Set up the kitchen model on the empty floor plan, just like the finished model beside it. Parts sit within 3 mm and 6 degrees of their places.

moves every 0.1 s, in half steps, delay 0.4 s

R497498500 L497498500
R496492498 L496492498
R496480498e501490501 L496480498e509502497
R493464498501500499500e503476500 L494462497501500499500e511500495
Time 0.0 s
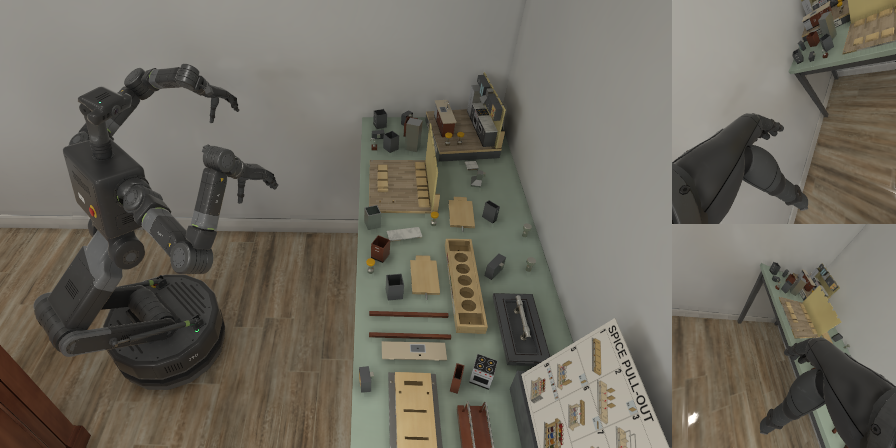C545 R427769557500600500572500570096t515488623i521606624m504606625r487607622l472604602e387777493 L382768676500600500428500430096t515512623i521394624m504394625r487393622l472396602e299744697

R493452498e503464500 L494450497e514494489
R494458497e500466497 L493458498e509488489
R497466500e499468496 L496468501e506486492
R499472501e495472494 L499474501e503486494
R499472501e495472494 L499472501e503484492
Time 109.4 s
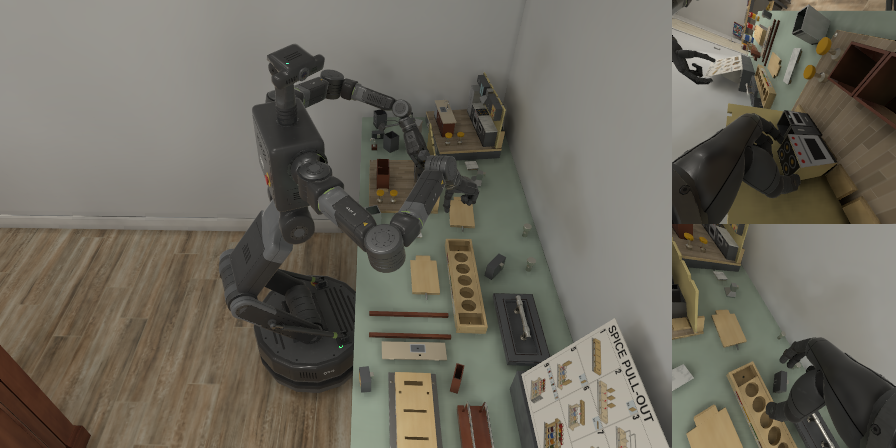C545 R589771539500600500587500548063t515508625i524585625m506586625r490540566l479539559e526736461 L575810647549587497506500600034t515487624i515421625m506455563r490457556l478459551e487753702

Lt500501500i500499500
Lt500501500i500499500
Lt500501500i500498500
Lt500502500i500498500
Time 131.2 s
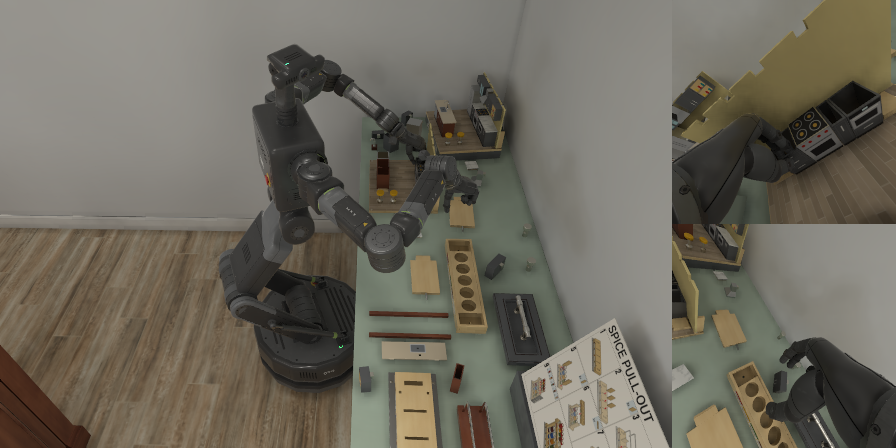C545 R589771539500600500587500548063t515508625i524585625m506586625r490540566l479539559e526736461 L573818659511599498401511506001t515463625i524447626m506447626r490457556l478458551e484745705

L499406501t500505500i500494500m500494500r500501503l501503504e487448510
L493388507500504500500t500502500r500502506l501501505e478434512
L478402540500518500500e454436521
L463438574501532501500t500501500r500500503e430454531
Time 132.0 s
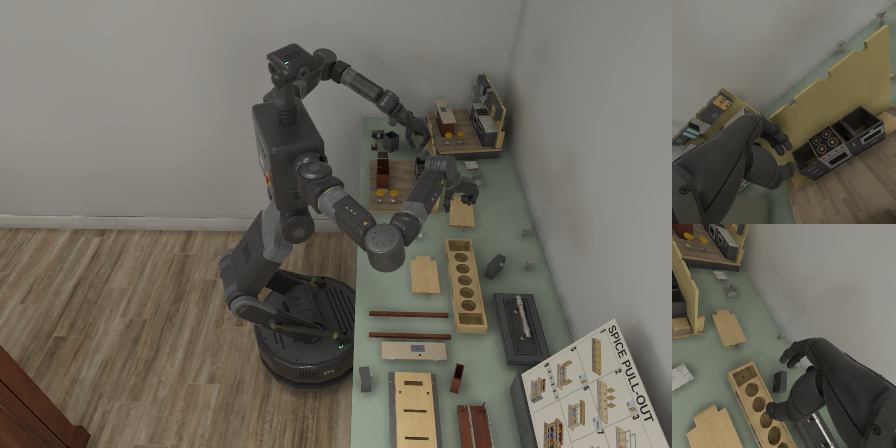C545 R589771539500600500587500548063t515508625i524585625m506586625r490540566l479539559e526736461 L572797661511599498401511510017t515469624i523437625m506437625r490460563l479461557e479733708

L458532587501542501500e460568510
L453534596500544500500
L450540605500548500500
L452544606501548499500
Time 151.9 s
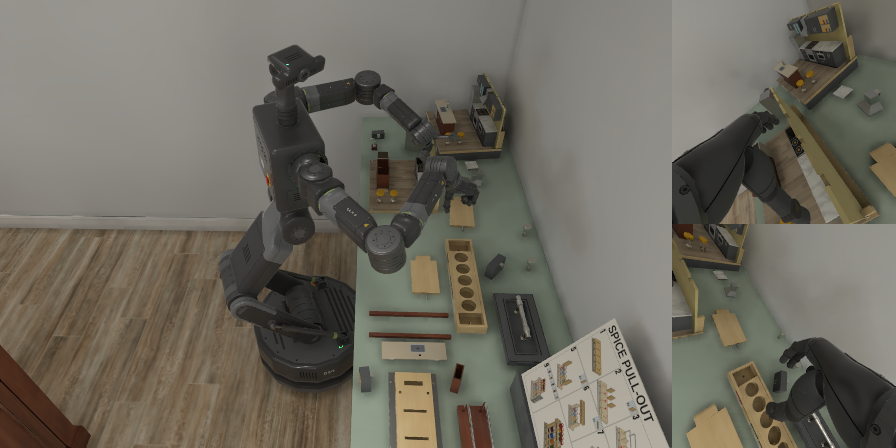C545 R589771539500600500587500548063t515508625i524585625m506586625r490540566l479539559e526736462 L576790627505600508487509401096t515526615i521381616m504380617r488381614l471384593e522733659

L441468624498552504500
L441470627500552503500e341500606
L441470627498550504500e334506586
L440470628498550504500
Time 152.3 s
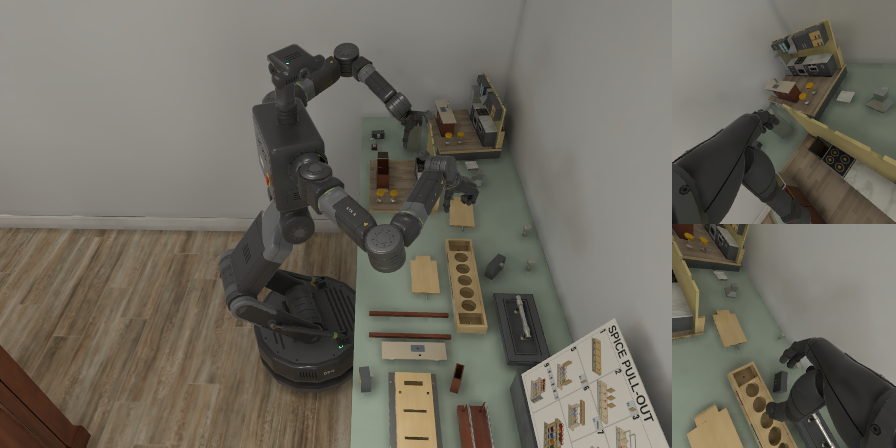C545 R589771539500600500587500548063t515508625i524585625m506586625r490540566l479539559e526736462 L564780654505600504452506413096t515526615i521381616m504380617r488381614l471384593e504721688

L440472628498552504500
L441476627500552503500
L443482626500552503500
L450490613500546503500
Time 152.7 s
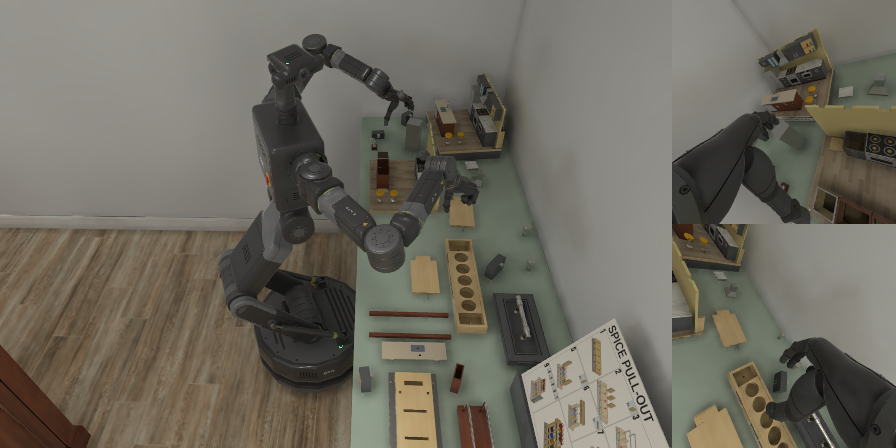C545 R589771539500600500588500548063t515508625i524585625m506586625r490540566l479539559e526736461 L554775675504600501427504432096t515526615i521381616m504380617r488381614l471384593e473720709

L456494596503540503500
L468498571503530503500
L477498549501522501500
L489500527
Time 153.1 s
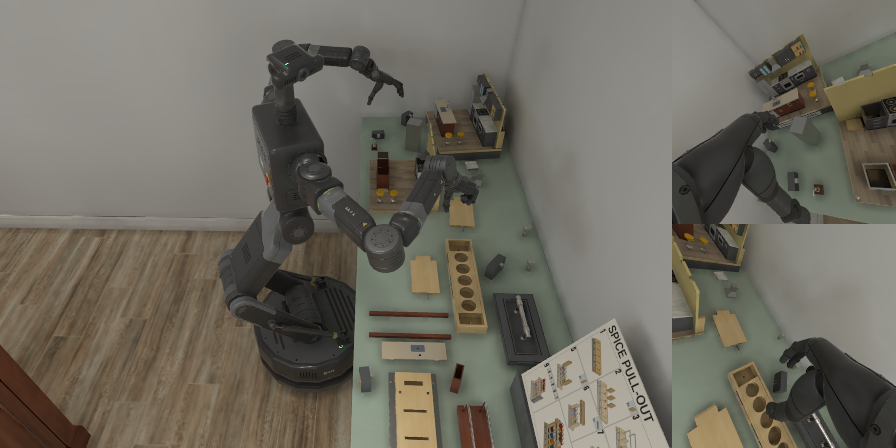C545 R588770539500600500587500548063t515508625i524585625m506586625r490540566l479539559e526737461 L541770703502600499406501465096t515526615i521381616m504380617r488381614l471384593e444728716

L495500510
hold
hold
hold
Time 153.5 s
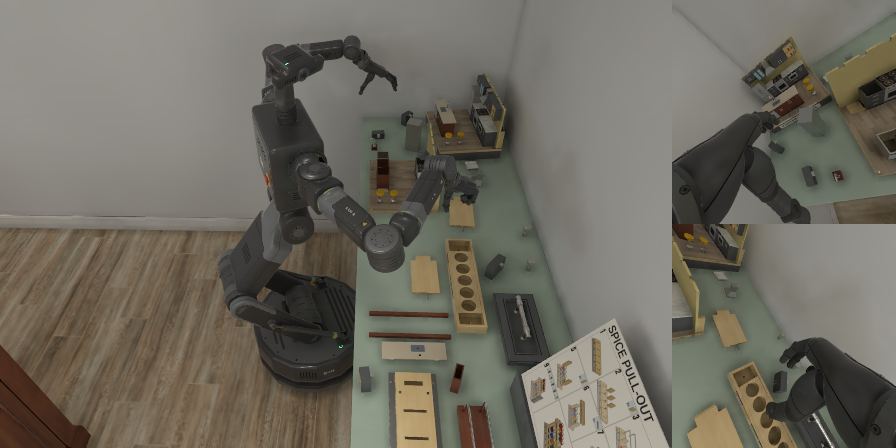C545 R588771539500600500588500548063t515508625i524585625m506586625r490540566l479539559e526737461 L535770716500600499401500484096t515526615i521381616m504380617r488381614l471384593e434732716

hold
L503500497
Le504492499
hold
hold
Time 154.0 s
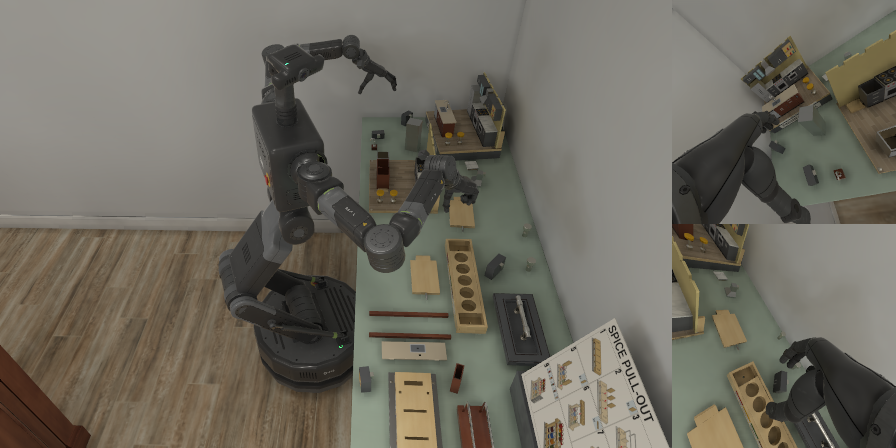C545 R588771539500600500587500548063t515508625i524585625m506586625r490540566l479539559e526737461 L535770717500600500401500484096t515526615i521381616m504380617r488381614l471384593e433732716

hold
hold
B496502499
B485506496
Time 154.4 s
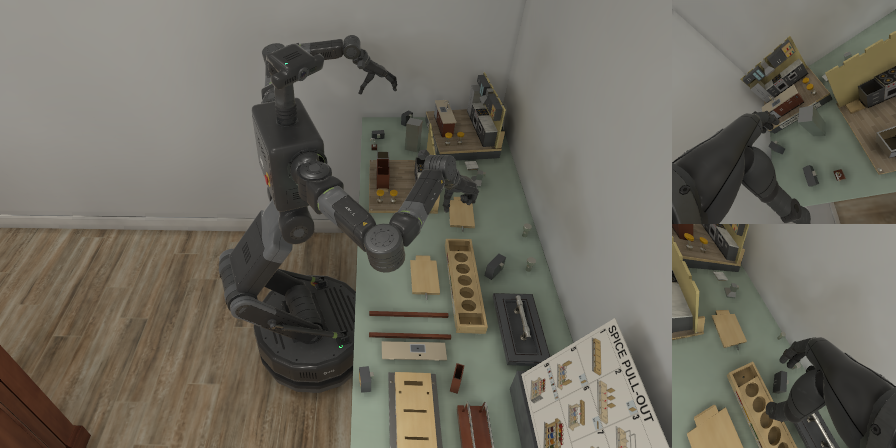C545 R588770539500600500587500548063t515508625i524585625m506586625r490540566l479539559e526736461 L535770717500600500401500484096t515526615i521381616m504380617r488381614l471384593e434731716

B472511492
B466514490
B471512492
B484506496
hold
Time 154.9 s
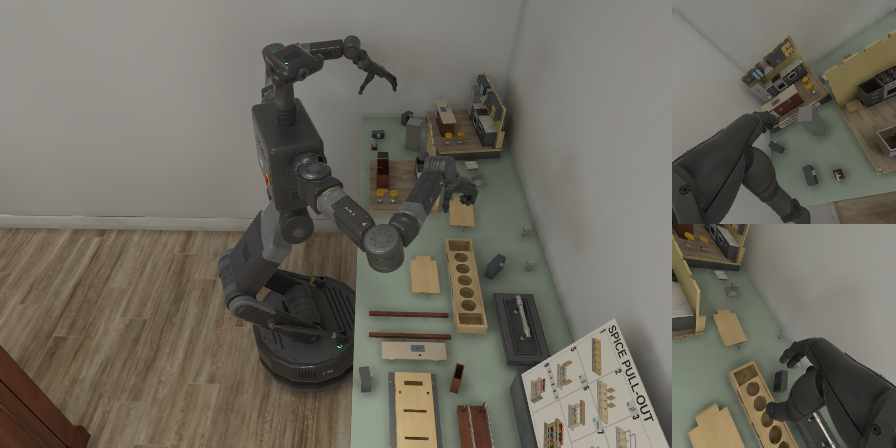C545 R587771539499600500588501548063t515508625i524585625m506586625r490540566l479539559e523736461 L535771716499600500401499485096t515526615i521381616m504380617r488381614l471384593e432731716

hold
hold
hold
hold
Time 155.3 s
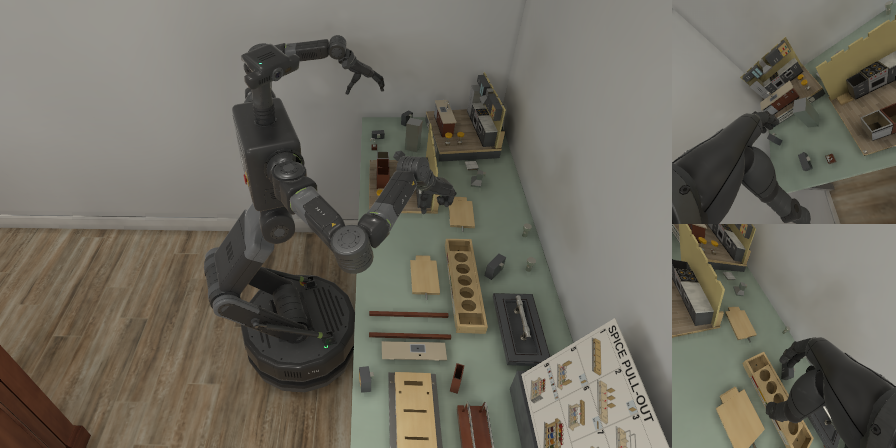C545 R569769537501600500589499546063t515508625i524585625m506586625r490540566l479539559e508736460 L521770716501600500401501487096t515526615i521381616m504380617r488381614l471384593e422731717

hold
hold
hold
hold
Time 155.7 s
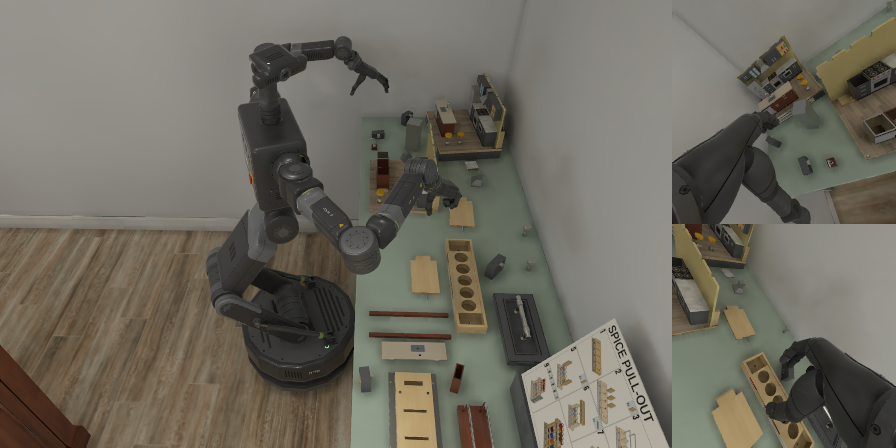C545 R575771537499600500589501546063t515508625i524585625m506586625r490540566l479539559e509736460 L526771715499600500401499487096t515526615i521381616m504380617r488381614l471384593e423731717

hold
hold
Rt500498500i499503501m500496499
Rt500493500i497509501m499482491
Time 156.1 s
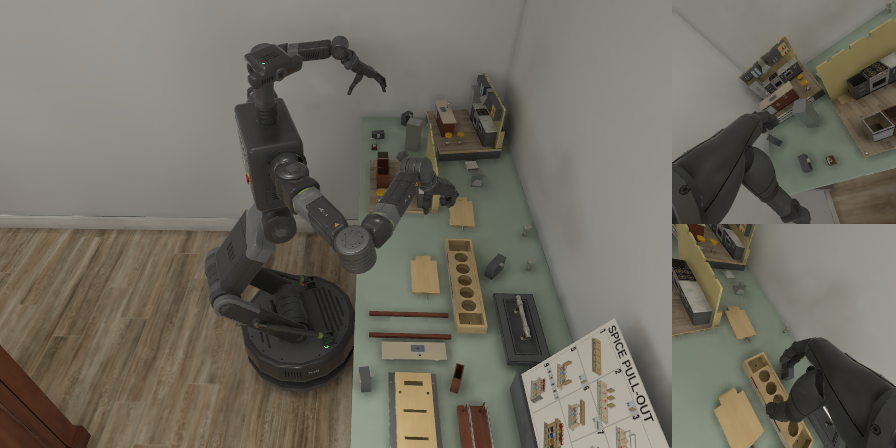C545 R573770537500600500589500546063t515508625i524585625m506586625r490540566l479539559e509736460 L524770715500600500401500487096t515526615i521381616m504380617r488381614l471384593e423731717

Rt500486500i494515500m499462471
Rt500483499i493515498m500465457
Rt500488498i494510497m501480465
hold
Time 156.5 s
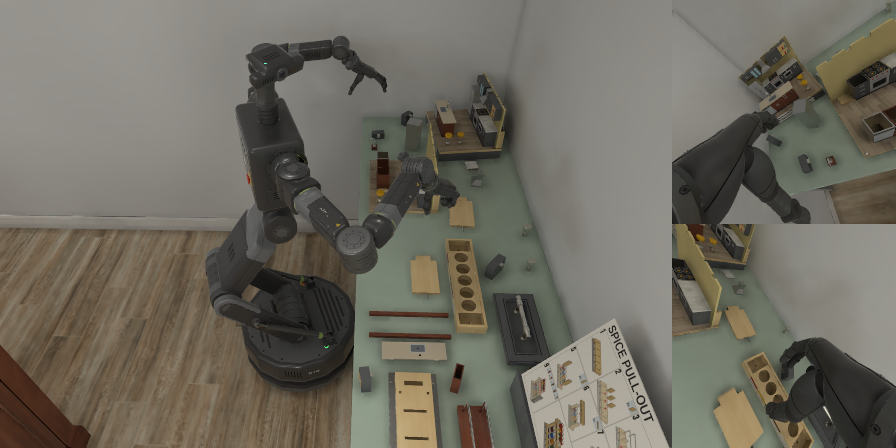C545 R573771537500600500589500546063t515508625i524586625m506586625r490540566l479539559e509736460 L524771715500600500401500487096t515526615i521381616m504380617r488381614l471384593e423731717

Rm501498493
Ri500502499m500500495
hold
hold
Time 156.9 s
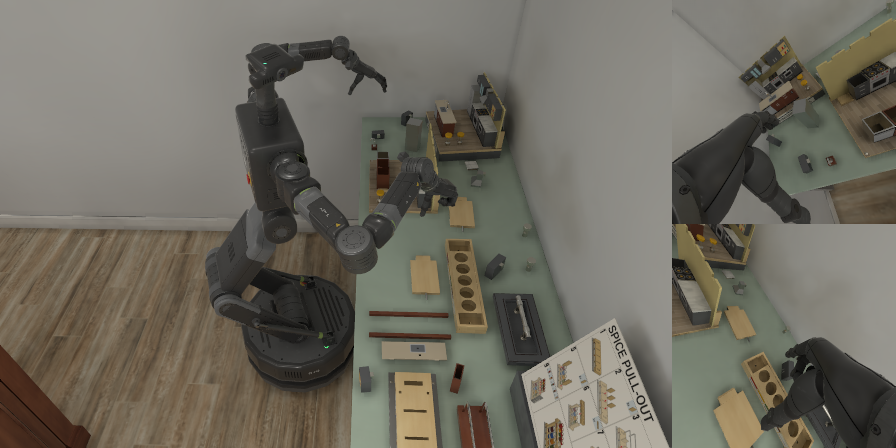C545 R573771537500600500589500546068t515491624i517603625m505545588r490540566l479539559e509736460 L524770715500600500401500487096t515526615i521381616m504380617r488381614l471384593e423731717

hold
hold
hold
R501498477500512500500t500508501i500498500
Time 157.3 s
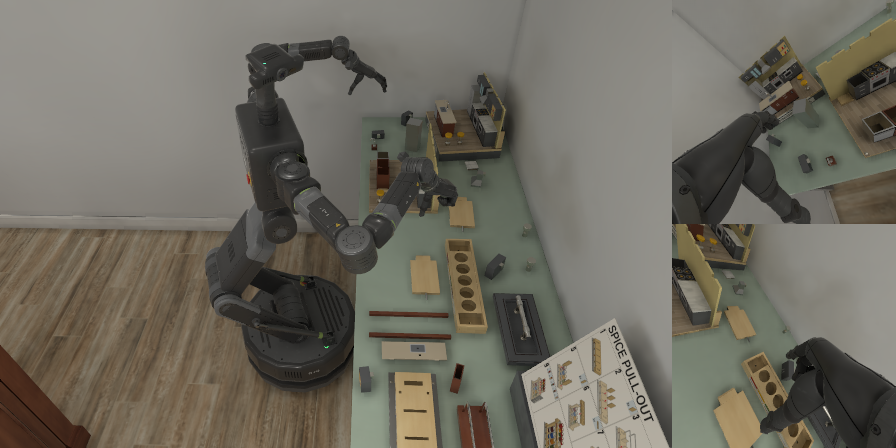C545 R573771537500600500589500546069t515488623i515602625m506543575r490540566l479539559e509736460 L524770715500600500401500487096t515526615i521381616m504380617r488381614l471384593e423731717

R501500455500528500500t500514501i500492500
R502502424500546500500t500516501i500491500
R503506404500558500500t500508500i500493499
R503512390500566500500t500503500i500501499
R505520383500570500500t500508500i500496500m500500499l500501500
R505528383500570500500t500503500i500498500m501500500l500501501
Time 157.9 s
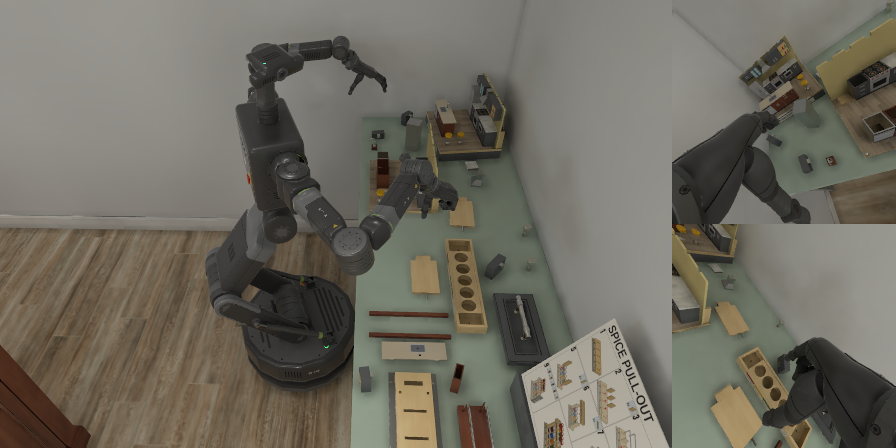C545 R573771533500600500592500539059t515496624i515597626m506543574r490540566l479539559e506736459 L524771715500600500401500487096t515526615i521381616m504380617r488381614l471384593e423731717

R506534384499570501500t500504500i500497500
R505540383499570501500t500508500i500491500m500500498r500501498l500500499
R503540387499568501500t500499500i500498500m499500500r500501500l501500500
R505542386499570499500r500500501
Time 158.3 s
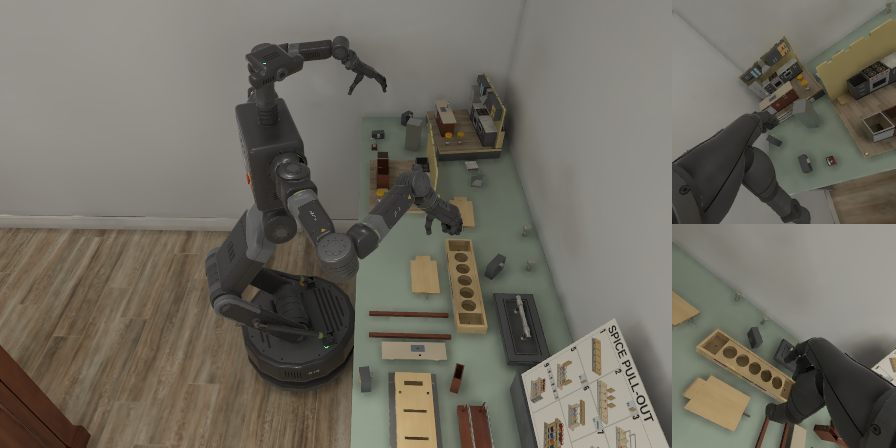C545 R574774509500600501600500491044t515508624i515589625m506543574r490540566l479539559e497736454 L524770715500600500401500487096t515526615i521381616m504380617r488381614l471384593e423731717

R506540387499570499500l500500501
R505542383499570501500
R503540384499570501500
R505542388500568500500
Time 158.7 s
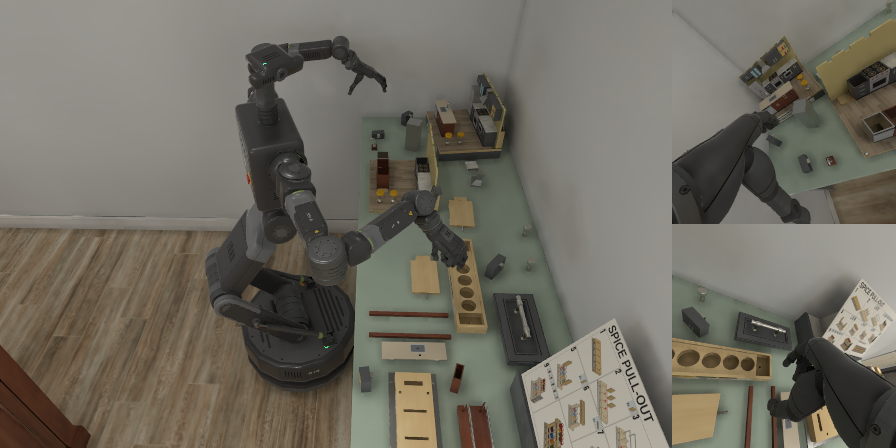C545 R575781489499600501587501451036t515512624i515583626m506543573r490541565l479539559e491736452 L524770715500600500401500487096t515526615i521381616m504380617r488381614l471384593e423731717

R506544390499568499500
R506548390497566500500
R504554391499566501500
R504558400499562501500
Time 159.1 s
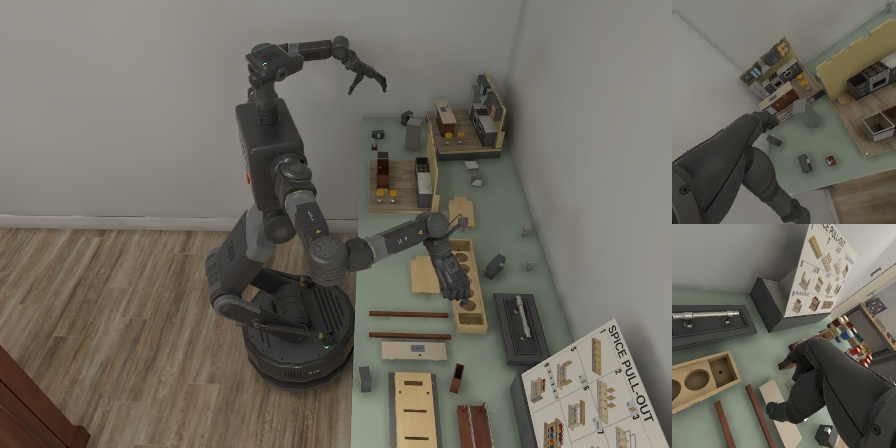C545 R576790463500600501549501413042t515508624i515586625m506543574r490540566l478539560e491737452 L524770715500600500401500487096t515526615i521381616m504380617r488381614l471384593e423731717

R503560407500558500500e553516524
R504554422499548499500
R505544432499542499500
R501534452497530500500
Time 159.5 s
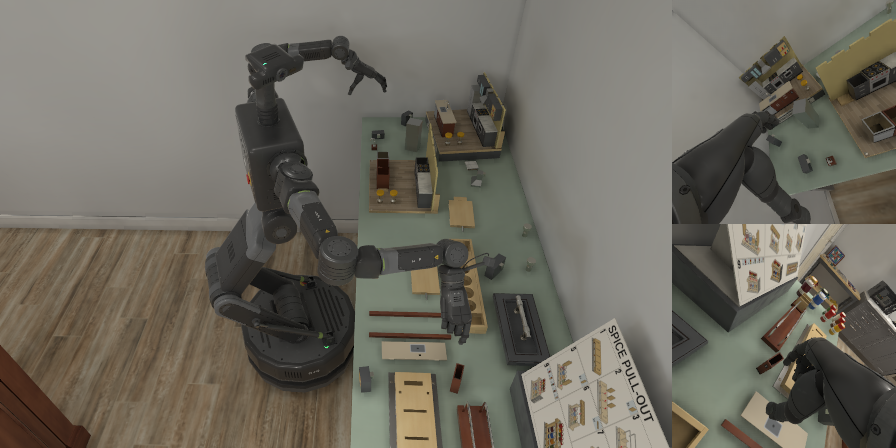C545 R577800441500600501505501400042t515508624i515586625m506543574r490540566l478539560e497739454 L524770715500600500401500487096t515526615i521381616m504380617r488381614l471384593e423731717

R501522466497522500500
R500510483499512499500
R500502492
hold
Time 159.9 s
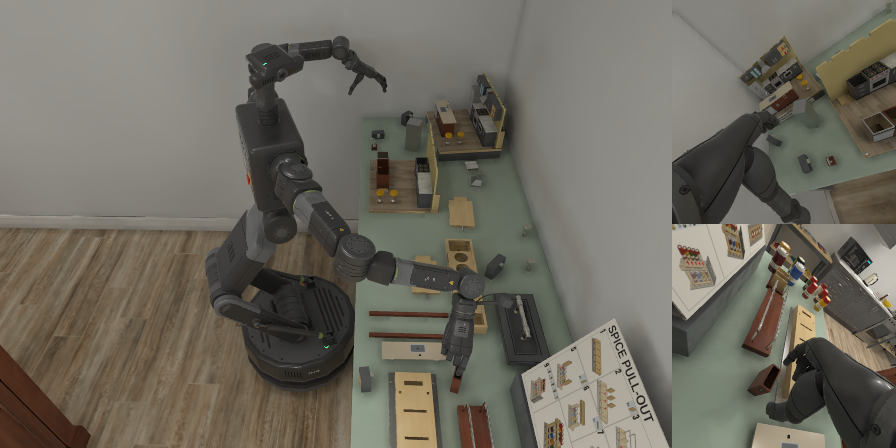C545 R577810427500600501476501403042t515508624i515586625m506543574r490540566l478539560e507742459 L524770715500600500401500487096t515526615i521381616m504380617r488381614l471384593e423731717

hold
R500498503
hold
hold
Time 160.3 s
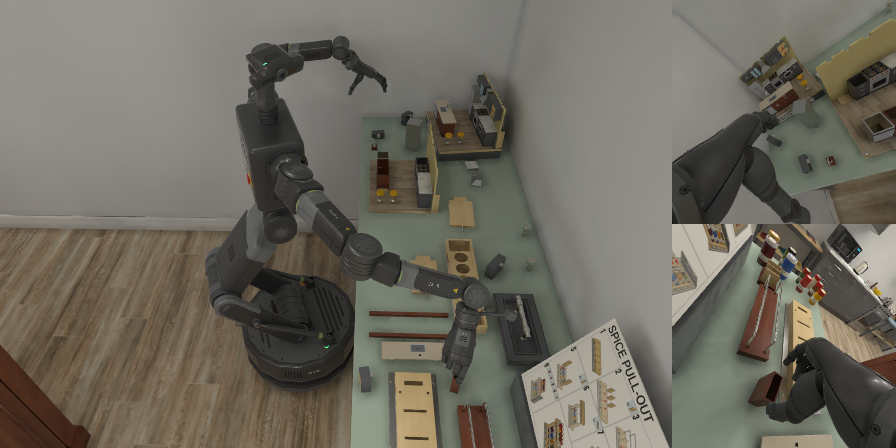C545 R577813422500600500466500406042t515508624i515586625m506543574r490540566l478539560e511745462 L524770715500600500401500487096t515526615i521381616m504380617r488381614l471384593e423731717

hold
hold
R499496501
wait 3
R497514506
R495532510501502501500t500504500i500498500
R495540510t500510500i500492500
R498534504t500502500i500496500
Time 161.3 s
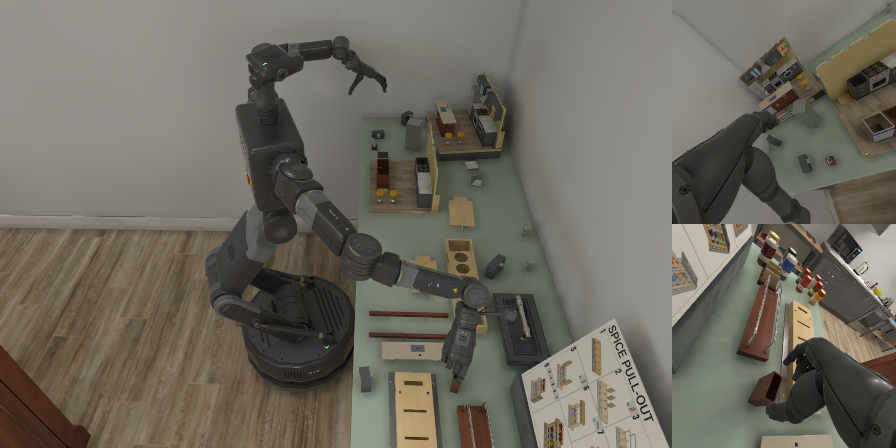C545 R577813422500600500466500406042t515508624i515586625m506543574r490540566l478539560e511745462 L524770715500600500401500487096t515526615i521381616m504380617r488381614l471384593e423731717

R499520501t500505500i500495500r500500499l500500499
Rt500500501i500498500
Rt500503500i500495500
R500496500t500504500i500495500l501500500
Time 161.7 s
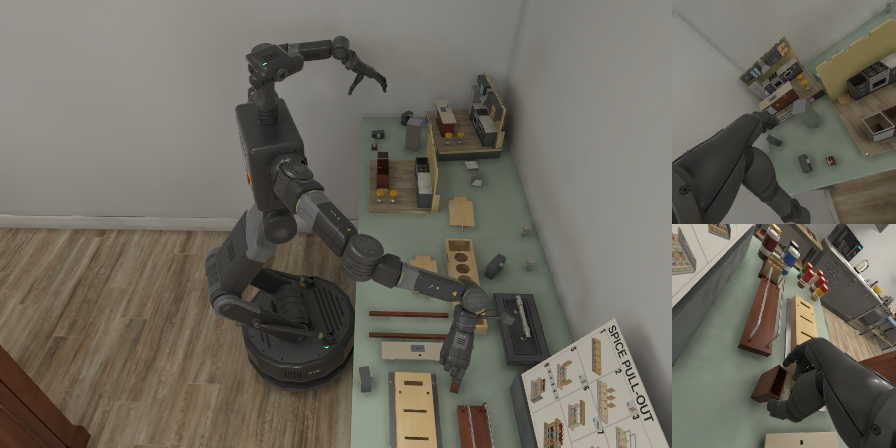C545 R577818423500600501465501406037t515512624i515583626m506543574r490540566l478539560e512746463 L524770715500600500401500487096t515526615i521381616m504380617r488381614l471384593e423731717

Ri500499500r500500501
Rt500505499i500494499r499500500
Rt501512498i501487498m501500497r500500497l500500498
Rt501517497i502481496
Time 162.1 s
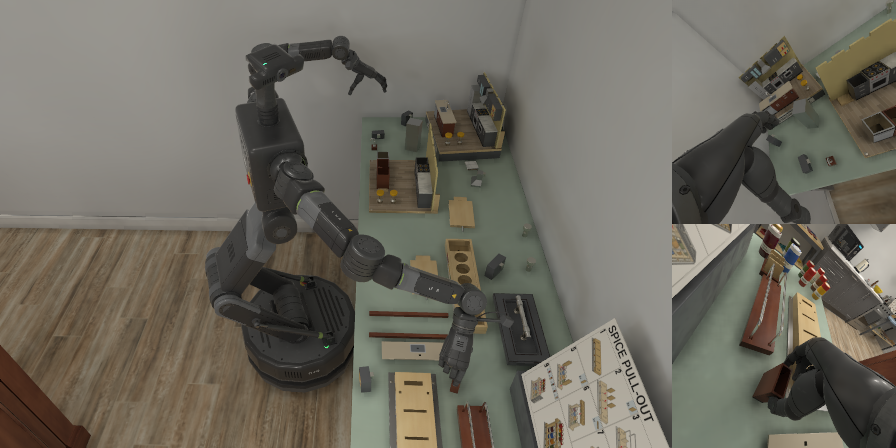C545 R577821423500600501465500406032t515514625i515578626m506543574r490540565l478539559e512748464 L524770715500600500401500487096t515526615i521381616m504380617r488381614l471384593e423731717

Ri502483497m500500497r500500497l501500497
R498486507497498500500t501518497i502482497m500500497r500500497
R497464517497496500500m500500497r500500497l501501498
R490452545500488500500m500500497r500500497l500500498
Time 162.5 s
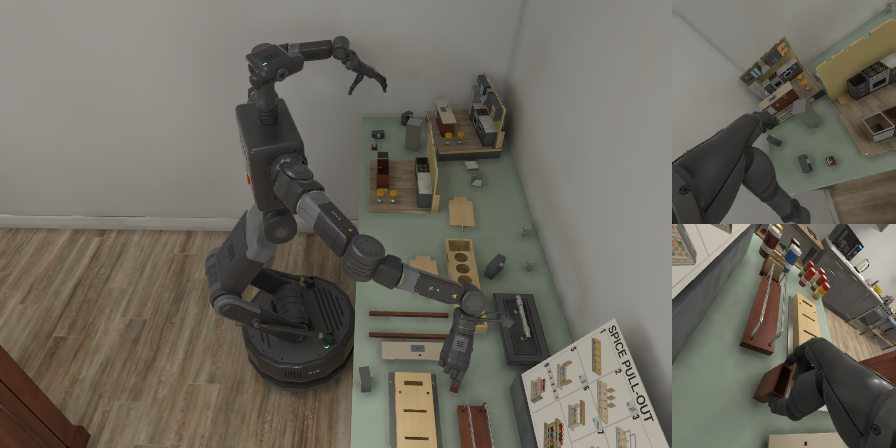C545 R577821423500600501465501406029t515516624i515576625m506543572r490540564l479539558e512748464 L524770715500600500401500487096t515526615i521381616m504380617r488381614l471384593e423731717

R484456584503478500500
R478462614500470500500m500500497r500501497l500500498
R475464628500468500500
R475466634500466500500m500500497l500501498
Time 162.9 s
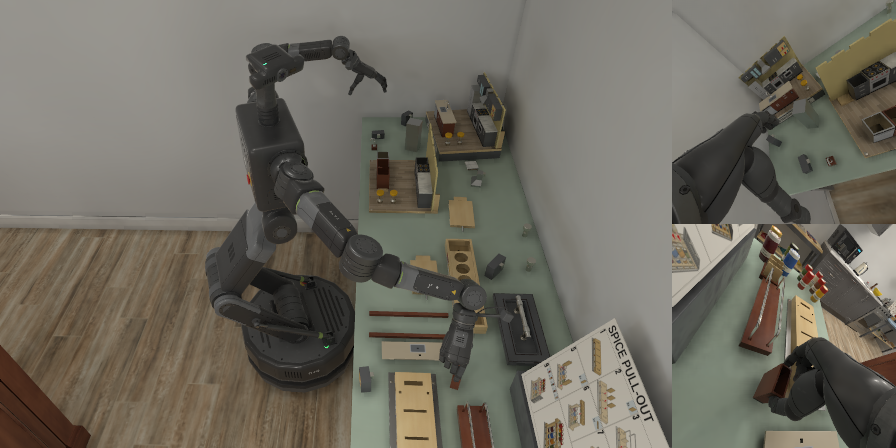C545 R577818424500600499466499406028t515516624i515576625m506544569r490540561l479540556e511746463 L525770715500600500401500487096t515526615i521381616m504380617r488381614l471384593e423731717

R475470637501466501500
R475476639501464501500m500501498r499501499
R475482639501464501500
R475488639501464501500m500501499r500501499l500501499
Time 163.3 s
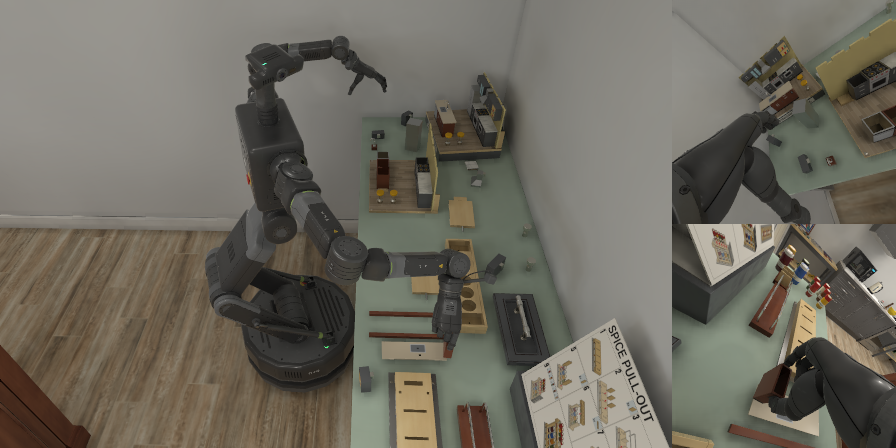C545 R572810447500600500486500401028t515516624i515576625m506544565r490541558l479540553e502742457 L524770715500600500401500487096t515526615i521381616m504380617r488381614l471384593e423731717

R475492639501464501500e532506516
R473494641501464501500e545508527
R475494639501464501500t502518497r499501499e554508534
R476494638501464501500
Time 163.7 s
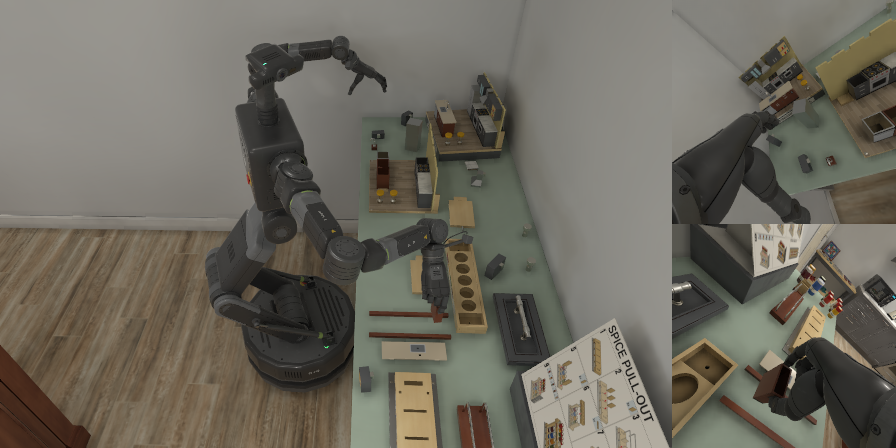C545 R567805474500600499511499401029t515516624i515576625m506544563r490542557l478541552e500741456 L524770715500600500401500487096t515526615i521381616m504380617r488381614l471384593e423731717

R475494639501464501500
R474492638501464501500
R474494638501464501500e576516574
R476494638501464501500e580498584
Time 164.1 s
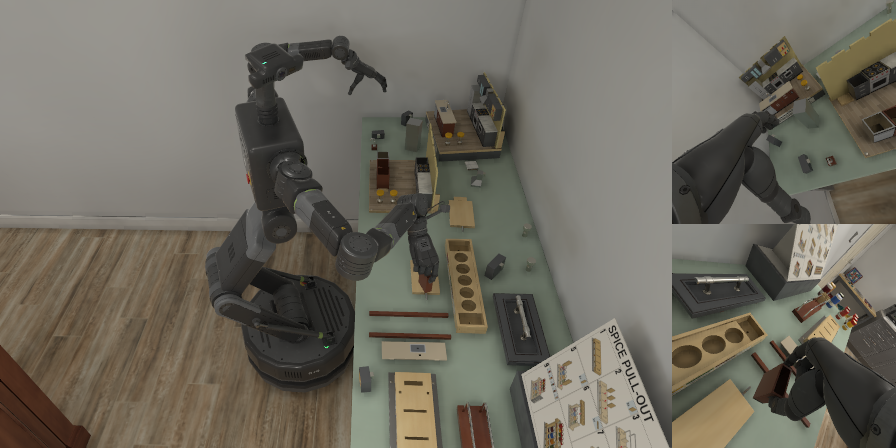C545 R562804502500600500535500406029t515516624i515576625m506545563r490542556l478542551e508742460 L524771715500600500401500487096t515526615i521381616m504380617r488381614l471384593e423731717

R476494638501464501500e582472598
R475492637500464500500e580450614
R475492637500464500500e573430624
R474492635501464501500e559426632
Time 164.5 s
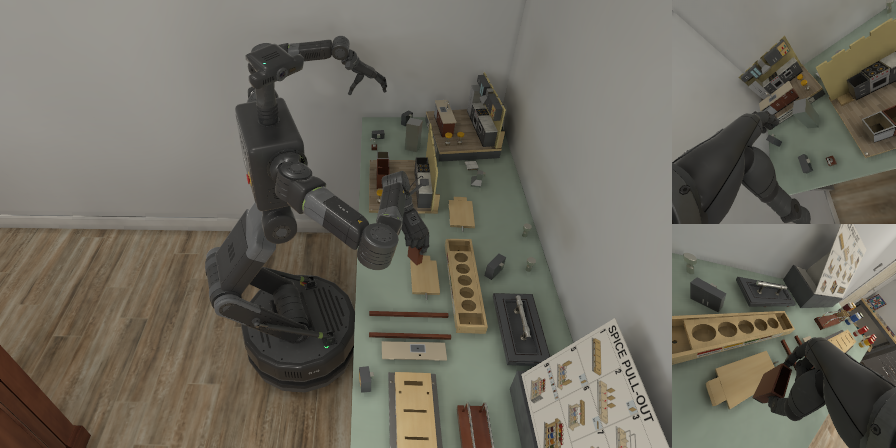C545 R557803529500600500557500418029t515516624i515576625m506545563r489543556l478542551e522746472 L524771715500600500401500487096t515526615i521381616m504380617r488381614l471384593e423731717

R474492635501464501500e545446629
R474492635501464501500e530476628
R474494632501464501500e519498622
R474490635503464500500e511500619
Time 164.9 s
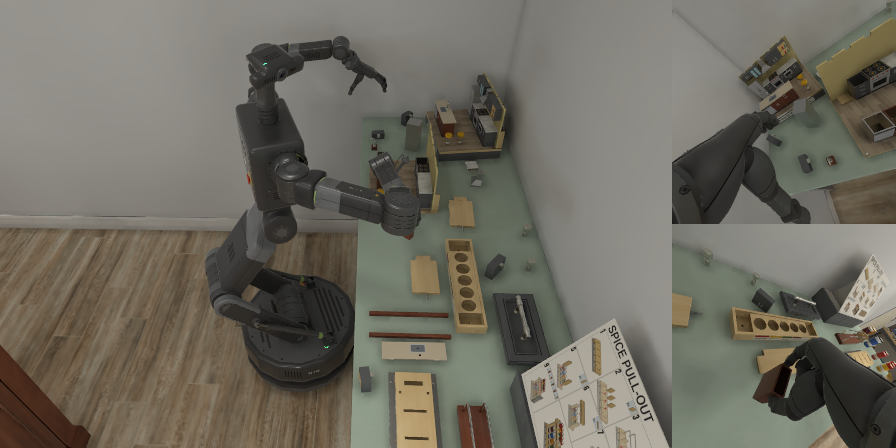C545 R552802557500600499575500434029t515516624i515576625m506545563r489543556l478542551e538738494 L524771715500600500401500487096t515526615i521381616m504380617r488381614l471384593e423731717

R474494635503464500500e502502616
R474490635501464499500e494500616
R474492635501464499500e487500611
R474494635503464500500e482502603
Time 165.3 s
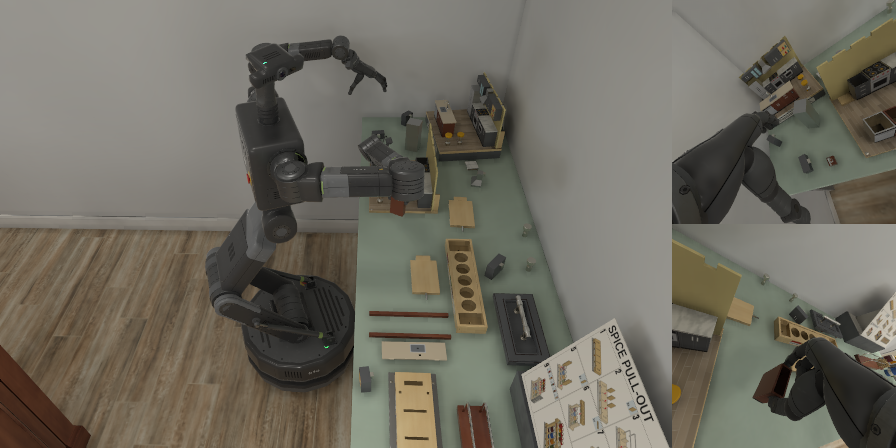C545 R547801584499600499589501455029t515516624i515576625m506545563r489543556l478542551e545731520 L524771716500600500401500487096t515526615i521381616m504380617r488381614l471384593e423731717

R475494631503464500500e475500598
R477514610503470500500e475518584
R487548570501482499500e483546555
R495570530e489564529
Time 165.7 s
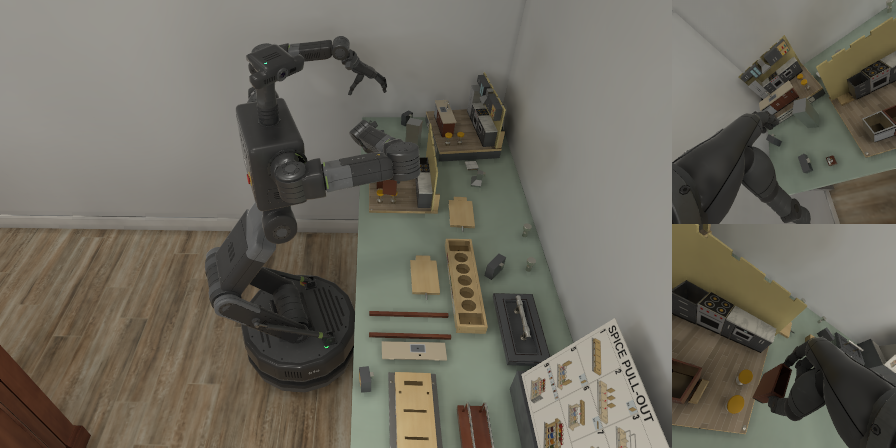C545 R542799611499600499597500478029t515516624i515576625m506545563r489543556l478542551e545731543 L524771716500600500401500487096t515526615i521381616m504380617r488381614l471384593e423732717

R501562507501498499500e496562507
R501538501e496554501
R499520501e496544501
R499508501e497526500
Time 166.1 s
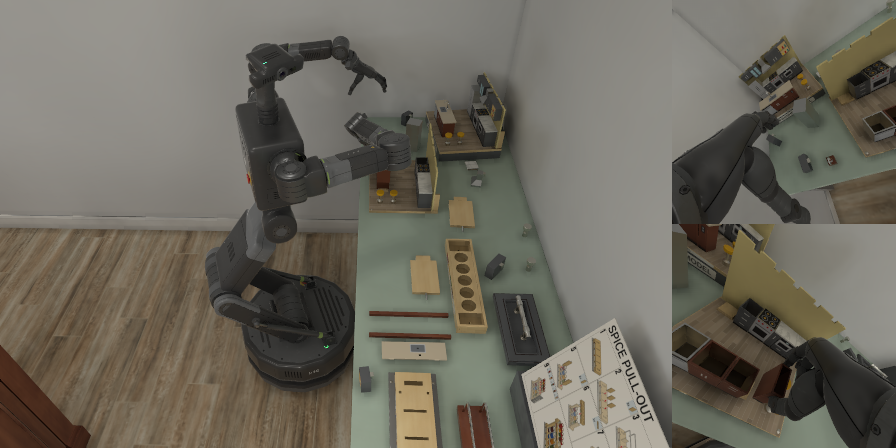C545 R538805631499600499600501495029t515516624i515576625m506545563r489543556l478542551e540735560 L524771716500600499401500487096t515526615i521381616m504380617r488381614l471384593e423731717

hold
hold
hold
hold
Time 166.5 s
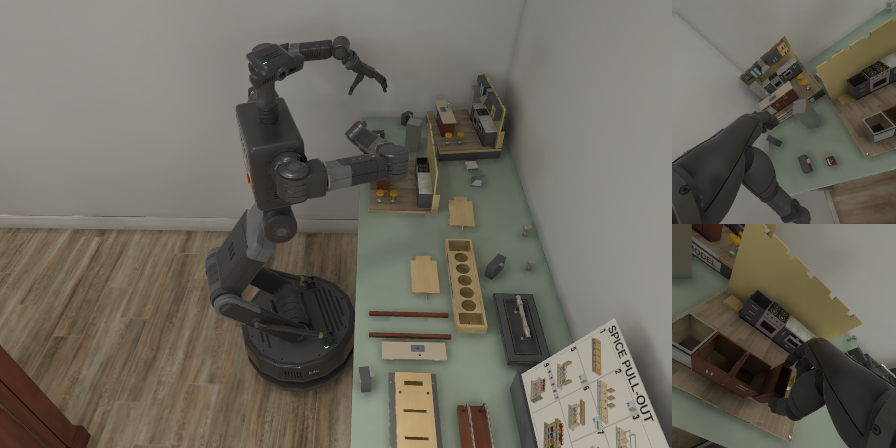C545 R538812632500600500600500495029t515516624i515576625m506545563r489543556l478542551e539746560 L525771715500600500401500487096t515526615i521381616m504380617r488381614l471384593e423731717

hold
R499498496
R499498493
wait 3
R497506503
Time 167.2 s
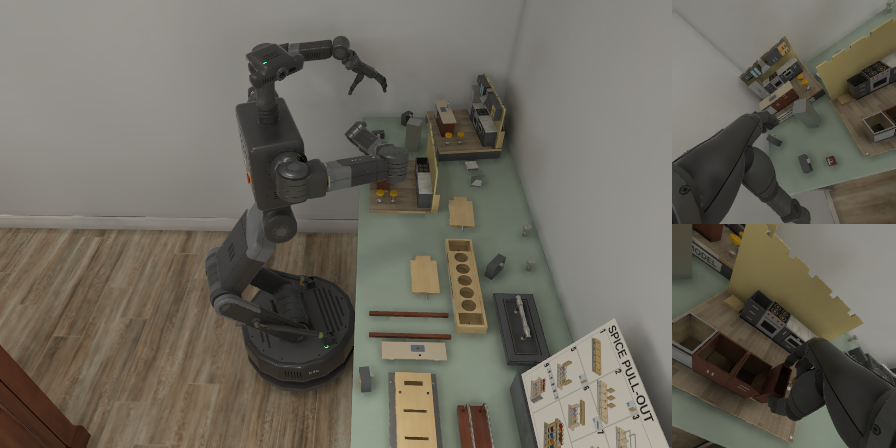C545 R538813632500600500600500495029t515516624i515576625m506545563r489543556l478542551e539747560 L524771715500600500401500487096t515526615i521381616m504380617r488381614l471384593e423731717

R497516506501498501500e494524505
R496520504e493534504
R497516500e494532500
R499516499e494528500
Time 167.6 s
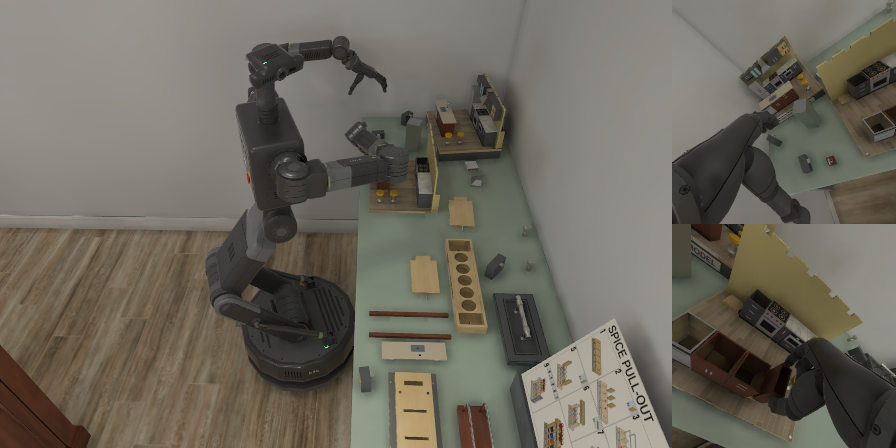C545 R538813632500600500600500495029t515516624i515576625m506545563r489543556l478542551e539747560 L524771715500600500401500487096t515526615i521381616m504380617r488381614l471384593e423731717

R499514499e494526500
R499508499e496518501
hold
hold
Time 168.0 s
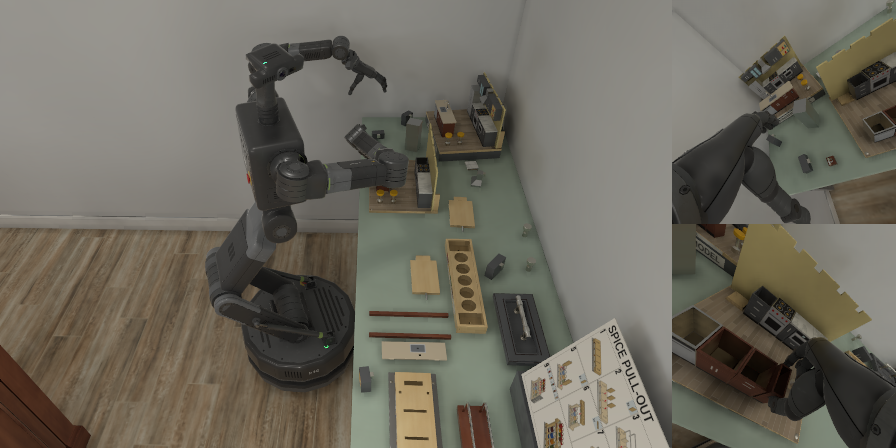C545 R538817633499600500600501496029t515516624i515576625m506545563r489543556l478542551e538752560 L524771716500600500401500487096t515526615i521381616m504380617r488381614l471384593e423731717

hold
Rt501509499i501491499
Rt500499500i500499500
R500496497i500501500
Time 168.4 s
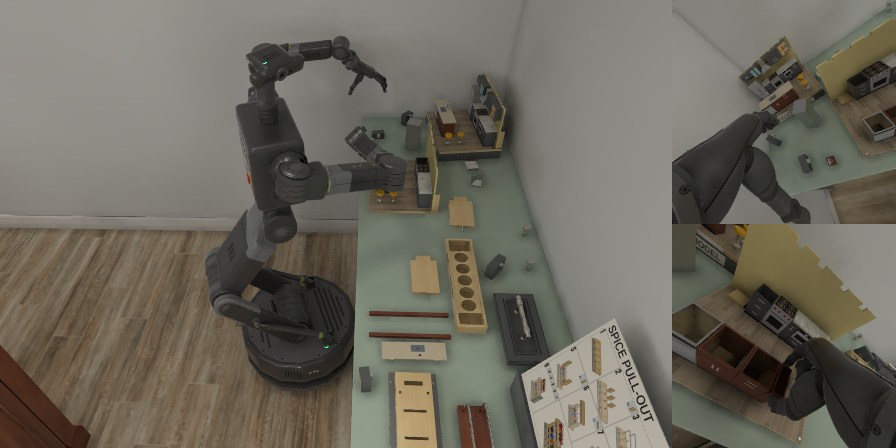C545 R538819633499600500600501496029t515516624i515576625m506545563r489543556l478542551e538756560 L525771715500600500401500487096t515526615i521381616m504380617r488381614l471384593e423731717

Rt500499500i500501500
R500494497t500498500i500502500
R499490499t500497500i500502500
R499474499t500495500i500506500m500499504r500500503l501498502
R503458494t500499500i500503500m500499506r500499503l501497503
R518450478500504500500t500497500i500505500m500500506r500498507l500498505
R538452459500506500500m500500506r500499504
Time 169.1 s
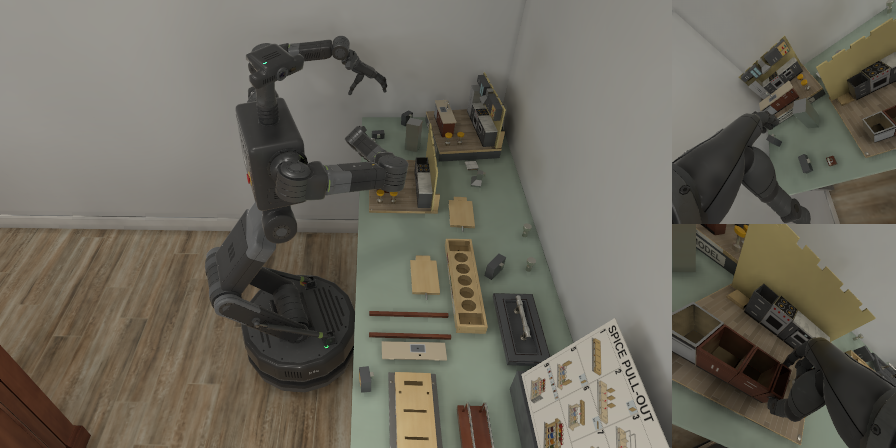C545 R538818633499600500600501496033t515513624i515579626m506545563r489543556l478542551e538755559 L524771716500600500401500487096t515526615i521381616m504380617r488381614l471384593e423731717

R558460442500510500500m500500505l501500503
R566470432500510500500m500500504r500500502l501500502e522474438
R563480435500510500500e517478440
R552490445500508500500r500500502l500500502e511486451
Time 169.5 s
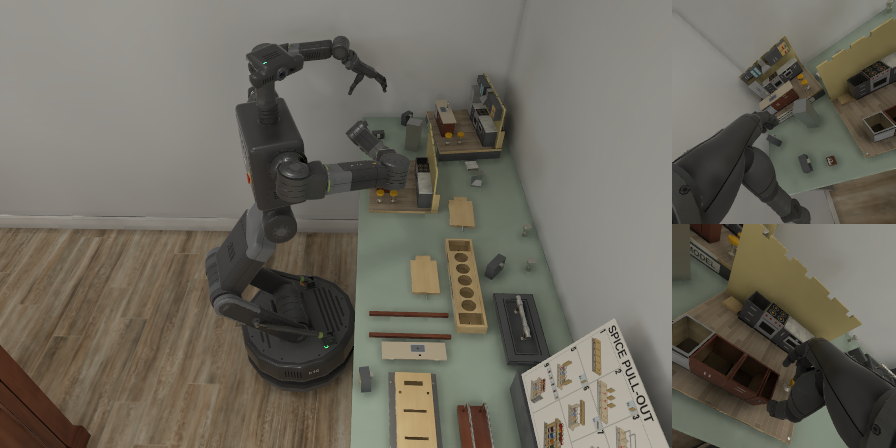C545 R540810631499600500600501494039t515510624i515584626m506544569r490541561l478539555e539752558 L524771716500600499401500487096t515526615i521381616m504380617r488381614l471384593e423731717

R541498459500506500500r500500502
R528502471500504500500
R515502483
Rr500499501
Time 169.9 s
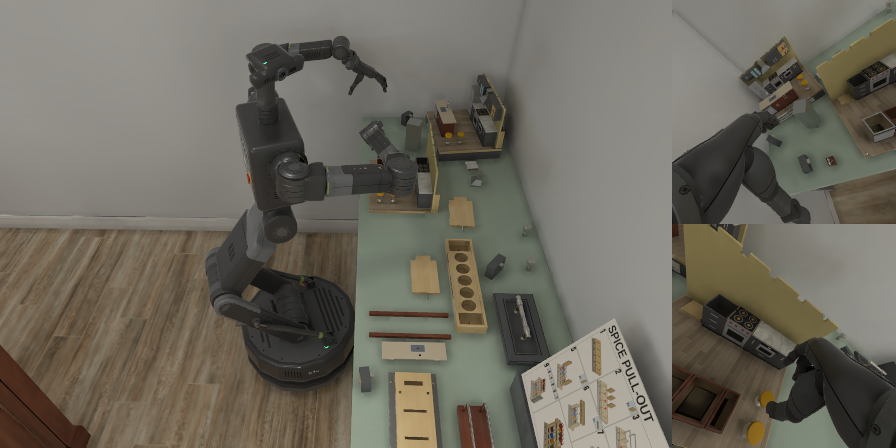C545 R552805619499600501599501488041t515509624i515585626m506544574r490541564l479539558e544747545 L525771715500600500401500487096t515526615i521381616m504380617r488381614l471384593e423731717

hold
hold
B501500503
B503500512
